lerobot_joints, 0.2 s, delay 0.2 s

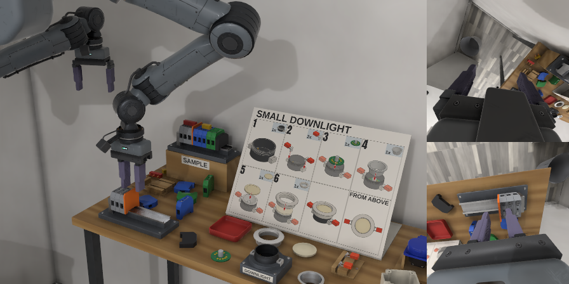R joints 15 70 -79 128 -44 -50 139, 139 -283 106, -1 0 -100, 29 96 0, 35. L joints 24 -11 -40 88 19 -114 24, 460 -54 268, 0 0 -100, 0 -100 0, 94. Torso joints 613. Base. Camera -1054 -744 707, 91 19 -36, 20 -98 0
{"right_j1.pos": 15.2, "right_j2.pos": 70.4, "right_j3.pos": -78.7, "right_j4.pos": 127.9, "right_j5.pos": -44.0, "right_j6.pos": -50.0, "right_j7.pos": 139.3, "right_grip.pos": 37, "left_j1.pos": 24.1, "left_j2.pos": -11.0, "left_j3.pos": -40.4, "left_j4.pos": 87.5, "left_j5.pos": 19.0, "left_j6.pos": -114.0, "left_j7.pos": 23.6, "left_grip.pos": 100, "t1.pos": 612.6, "forward.pos": 0.0, "left.pos": 0.0, "turn_left.pos": 0.0}

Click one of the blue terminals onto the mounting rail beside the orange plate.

{"right_j1.pos": 16.3, "right_j2.pos": 81.5, "right_j3.pos": -78.9, "right_j4.pos": 123.6, "right_j5.pos": -33.8, "right_j6.pos": -31.3, "right_j7.pos": 89.4, "right_grip.pos": 69, "left_j1.pos": 24.1, "left_j2.pos": -10.9, "left_j3.pos": -40.4, "left_j4.pos": 87.6, "left_j5.pos": 19.0, "left_j6.pos": -114.0, "left_j7.pos": 23.6, "left_grip.pos": 100, "t1.pos": 612.5, "forward.pos": -0.1, "left.pos": 0.1, "turn_left.pos": 0.0}
